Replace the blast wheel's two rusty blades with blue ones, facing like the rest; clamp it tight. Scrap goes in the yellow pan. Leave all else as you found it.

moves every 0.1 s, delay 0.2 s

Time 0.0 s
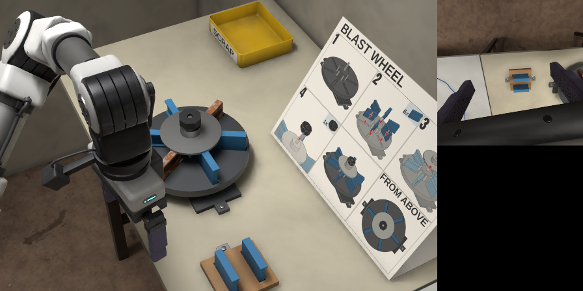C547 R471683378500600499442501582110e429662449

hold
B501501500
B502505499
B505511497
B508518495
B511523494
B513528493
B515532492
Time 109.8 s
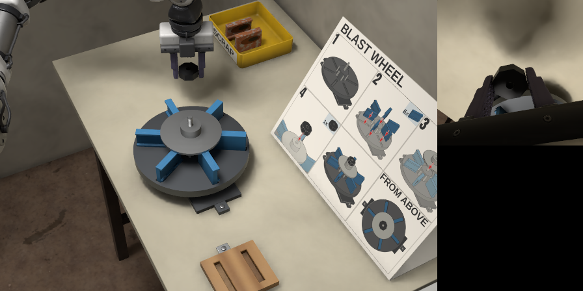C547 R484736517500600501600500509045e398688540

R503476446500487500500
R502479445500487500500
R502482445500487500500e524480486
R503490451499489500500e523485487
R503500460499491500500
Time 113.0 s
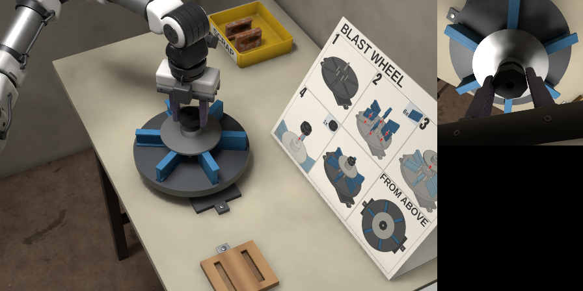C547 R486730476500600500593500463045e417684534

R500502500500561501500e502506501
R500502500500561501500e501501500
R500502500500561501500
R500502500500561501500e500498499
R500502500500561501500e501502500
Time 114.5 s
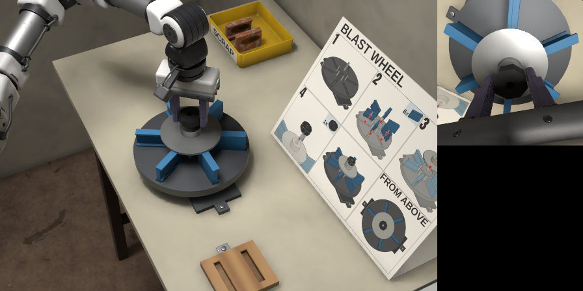C547 R486731476501600500411501546045e418688535

R500502500500561501500e502503500
R500502500501561501500e502499499
R500502500501561501500e502501500
R500502500501558501500
R500501500501546501500
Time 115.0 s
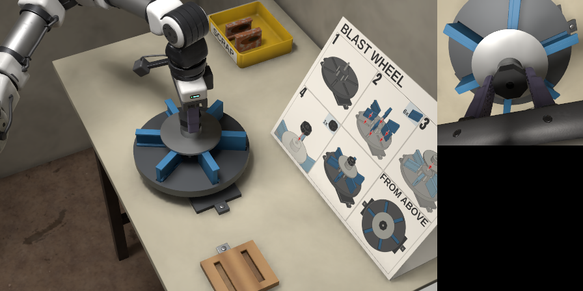C547 R486731476501600499495501600045e419689535

R500501500501531500500
R500501500500516500500
hold
hold
hold
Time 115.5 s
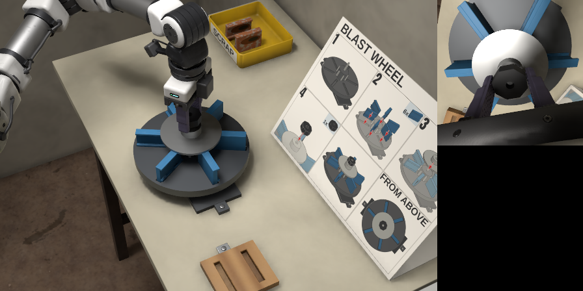C547 R486731476500600500542500591045e420693535

R500501500501500500511
hold
hold
R500501500500500500500
R500500500500488500500
R500500500500465500500
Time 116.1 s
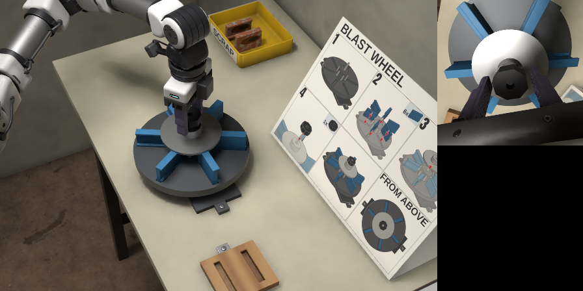C547 R486731476500600500542500591056e420693535

R500500500500447500500e492478497
R500500500500441499500
R500500501500440499500
R500500500500440500500
R500500500500439500500e495483495
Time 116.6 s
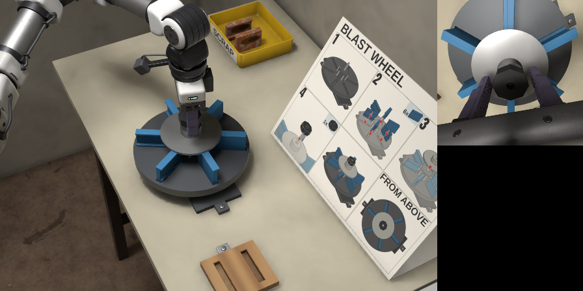C547 R486731476500600500473500596056e418686534

R500499500500439500500e498492497
R500500500500440499500e499498499
R500500500500440499500e500500500
R500500500500440500500e501505502
R500500500500440500500e501501500
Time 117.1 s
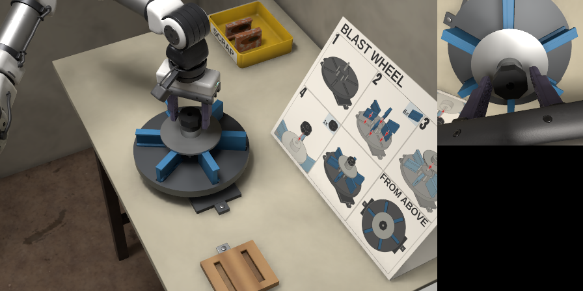C547 R486731476500600500403500525056e416679533

R500500500500440500500e501503501
R500500500501440500500e499496499
R500500500500440499500e500503501
R500500500500439499500e499498499
R500500500500439499500e500503501
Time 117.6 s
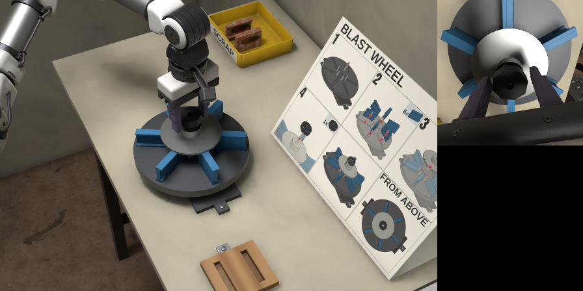C547 R486731476500600500437500422056e416679533

R500500500501440500500e500497499
R500500500500440500500e501502500
R500499500500440500500e499497499
R500500500500440499500e500502501
R500500500501440500500e499497500
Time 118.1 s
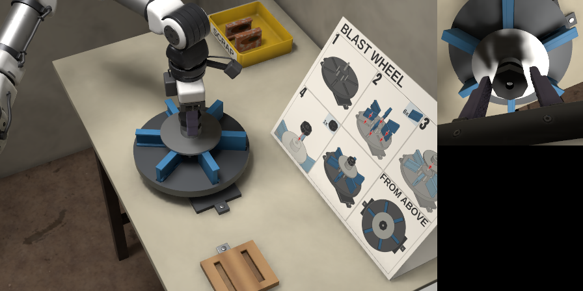C547 R486731476500600500536500407056e416680533

R500500500500439500500e501502501
R500500500500439500500e499497499
R500500500500440499500e500502500
R500500500501440500500e499497499
R500500500500450500476
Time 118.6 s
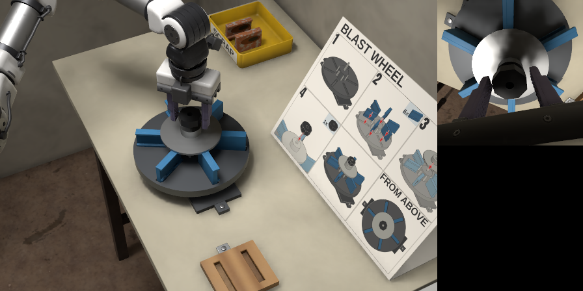C547 R486731476500600500597500474056e416679533

R500500500500468500500
R500500500500486500500
R500500500500495500500
R500500500500499500500
hold
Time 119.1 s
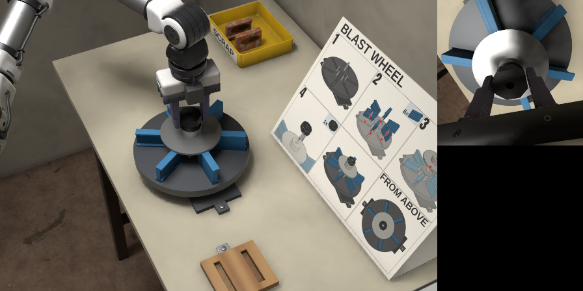C547 R486731476500600500594500534045e414676532

hold
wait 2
R500500500500523500500
R500500500500547500500e507520506
R500500500500560500500
R500500500500560500500
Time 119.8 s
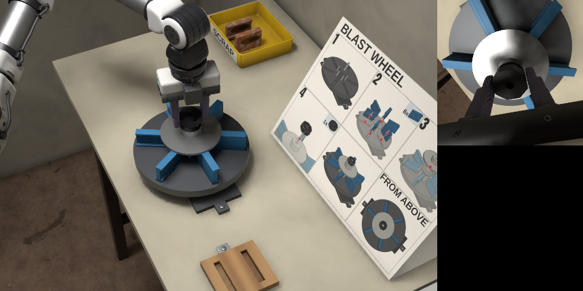C547 R486731476500600500599500516045e415677532

R500500500500560500500e509525505
R500500500500560501500e506513502
R500500500500560501500e502505501
R500500500500560501500e502503500
R500500500500561501500e501501500
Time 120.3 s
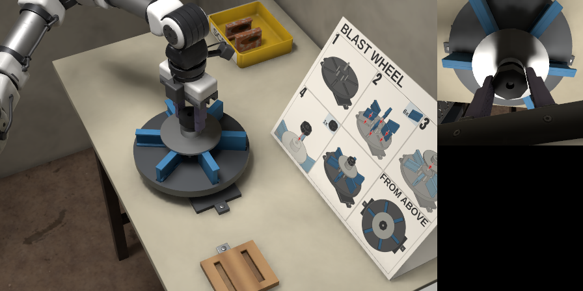C547 R486731476501600500555500417045e418688535

R500500500500561501500e501499499
R500500500500560501500e499494499
R500500500500560501500
R500500500500560501500e500497499
R500500500500561501500
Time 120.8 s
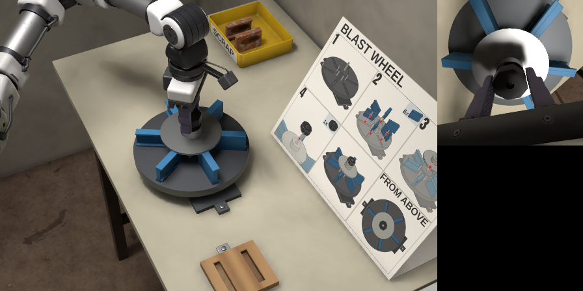C547 R486731476500600500456500410045e419689535

R500500500500561500500e500498499
R500500500500560500500e501499499
R500500500500560501500e499494499
R500500500500560501500e500499500
R500500500500561501500e502502500
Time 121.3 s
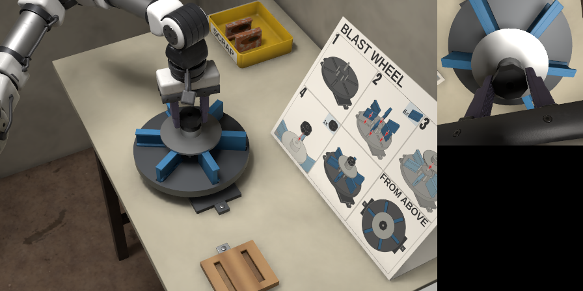C547 R486731476501600500401501483045e419688535

R500500500500561501500e501499499
R500500500500561501500
R500500500500560501500e500497499
R500500500500560501500e502499499
R500500500501560501500e499491498
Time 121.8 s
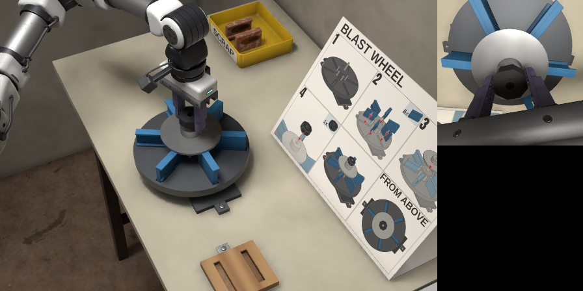C547 R486731476501600499444501583045e419690535

R500500500501560501500e502499499
R500500500501557501500
R500500500501541500500
R500499500501523500500
R500499500501509500500
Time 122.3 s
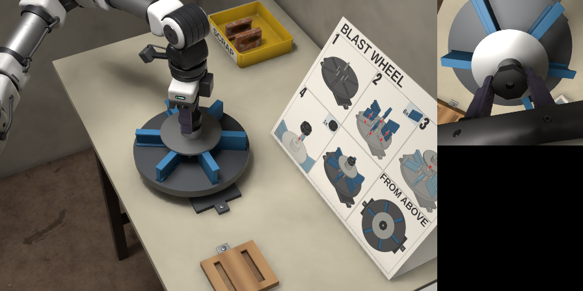C547 R486731476500600500535500594045e420691535

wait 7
R500498500500500500510
hold
hold
hold
hold
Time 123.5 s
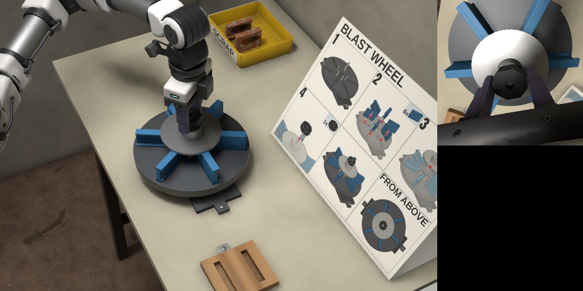C547 R486731476500600500542500591045e420692535

hold
R500501500501488500500
R500501500501466500500
R500500500500447500500
R500500500500440500500
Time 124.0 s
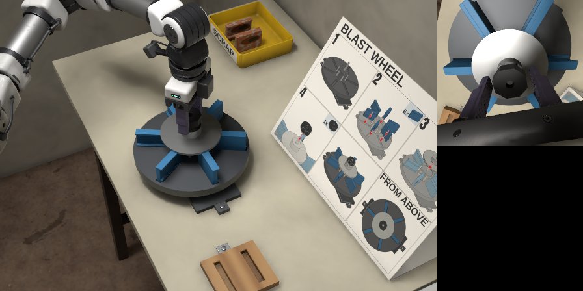C547 R486731476500600500532500595055e420691535

R500500500500440500500e491475495
R500500500500440499500
R500500500500440499500e494487497
R500500500500440499500e497495499
R500500500500440500500e501503501
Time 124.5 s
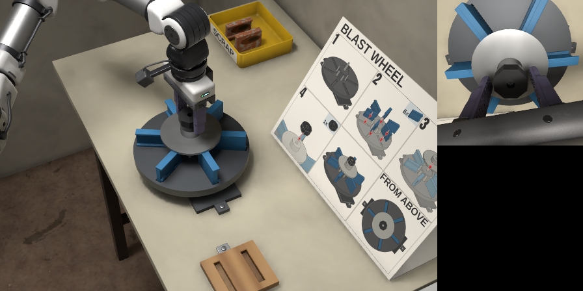C547 R486731476500600500429500570055e416679533

R500500500500439500500e499497499
R500500500500439500500e500501501
R500500501500440499500e497497500
R500500500500440499500e500502501
R500500500500440500500e500500500
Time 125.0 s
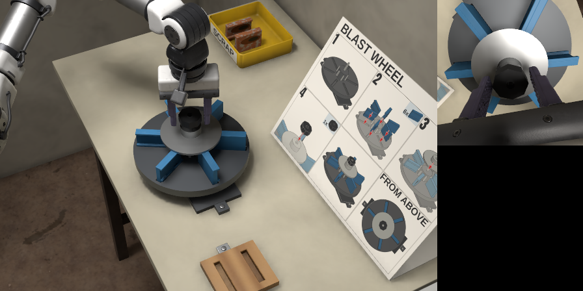C547 R486731476500600500401500483055e416679532

R500500499500440500500e503505501
R500500500500440500500e499499500
R500500500500440500500e501503501
R500500501501439500500e499497499
R500500500501439499500e502503500
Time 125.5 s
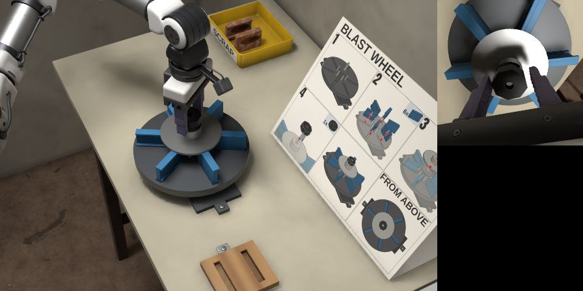C547 R486731476500600500474500403055e416679533

R500500500501440499500e498497499
R500500499500440499500e500502501
R500500500500440500500e499497499
R500500500500440500500e501502501
R500500501500439500500e499497499
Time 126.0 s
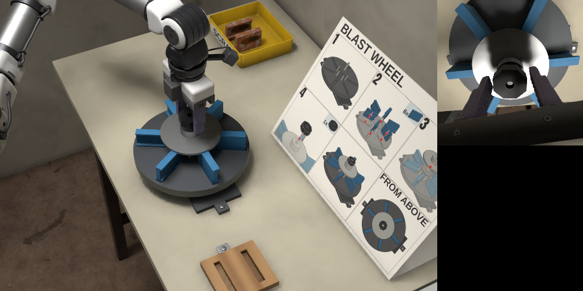C547 R486731476500600500563500422055e415679533

R500500500500439499500e500502501
R500500500500440500500e498494498
R500500499500451500476
R500500500500468500500
R500500500500485500500
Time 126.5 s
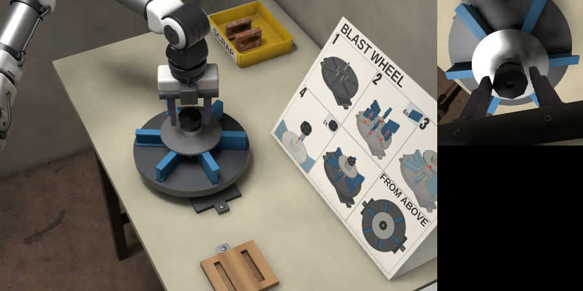C547 R486731476500600500599500515055e415679533

hold
hold
hold
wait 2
R500500500500523500500e504512504
R500500500500547500500
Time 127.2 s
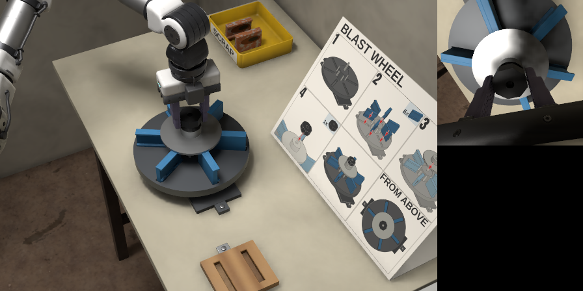C547 R486731476500600500594500534045e414675531

R500500500500560500500
R500500500500560500500
R500500500500560500500e510526505
R500500500500560501500e509520503
R500500500500560501500e503506501
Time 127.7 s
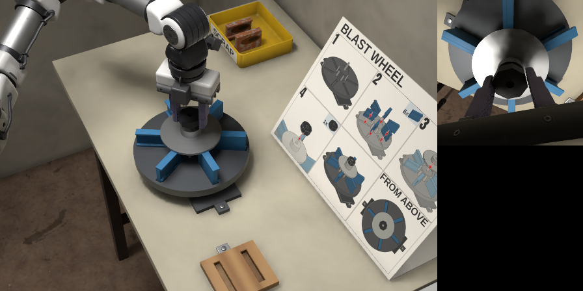C547 R486731476500600500589500455045e417683534

R501500500500560501500
R501500500500561501500e500496499
R501500500500561500500
R501500500500560500500e498494499
R501500500500560500500e500500500
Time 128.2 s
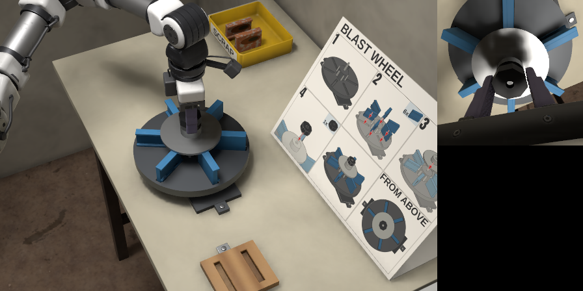C547 R486731476500600500506500400045e419689535

R501500500500560500500e499496499
R501500500500561500500e501501500
R501500499500561500500e501501500
R501500499500560501500e501499500
R500500499500560501500e501499499
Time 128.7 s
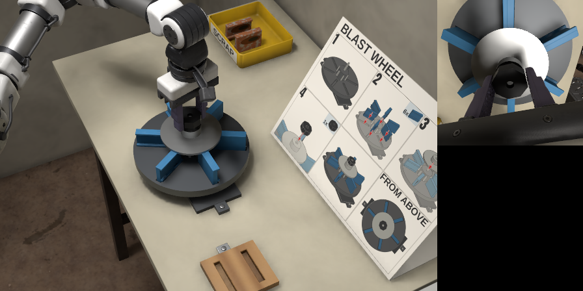C547 R486731476500600500411500454045e419689535

R500500499500560501500e499495499
R500500499500561501500
R500500499500561501500e500496499
R500500499500561501500
R500500499500560501500e500497499
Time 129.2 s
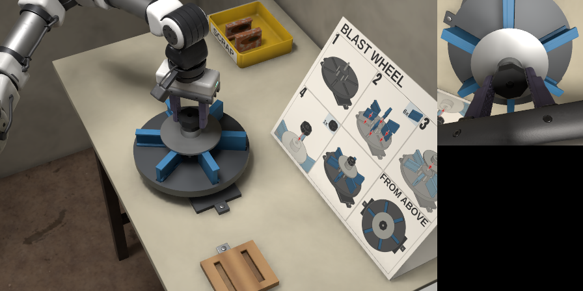C547 R486731476501600500416501553045e419689535

R500500499500560501500e502499499
R499500499501560501500e500493498
R499500500501561501500e501497499
R499500500501557501500
R500500500501541501500
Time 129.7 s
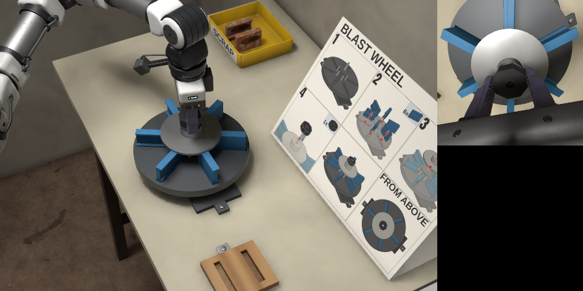C547 R486731476501600499493501600045e418689535

R500500500501523501500
hold
hold
hold
hold
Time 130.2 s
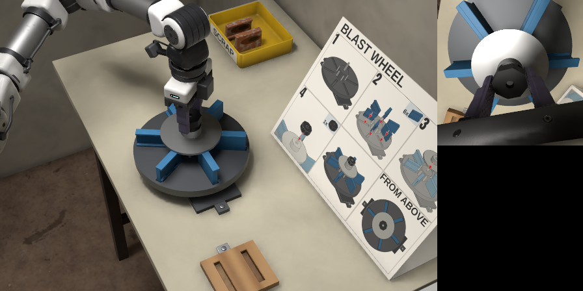C547 R486731476500600500542500591045e420691535

hold
hold
hold
R500501500500500500510
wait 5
R500499500501488500500
R500500500501466500500
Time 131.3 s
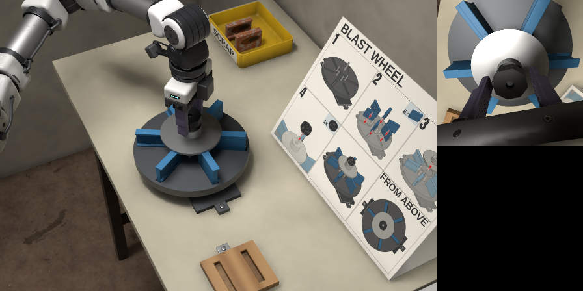C547 R486732476500600500542500591055e420692535

R499500500500448500500
R499500500500441499500e490476496
R500499501500439499500
R500500500500439500500
R500500500500440500500e497492498
